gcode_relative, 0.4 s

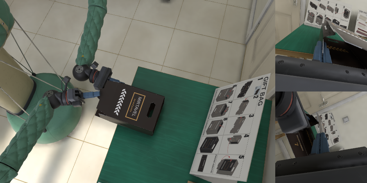R 606 -79 891, 93 35 6, 0 -16 99, 1. L 689 7 853, 100 -8 0, -8 -100 0, 1. Base. Camera 946 -470 1969, -14 38 -91, 96 27 -4

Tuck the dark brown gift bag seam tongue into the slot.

T1 G91 G1 X-0.3 Y-0.3 Z-6.8 A-4.4 B0.5 C0.1 S0.0
T2 G91 G1 X0.0 Y0.0 Z0.0 A0.0 B0.0 C0.0 S0.1
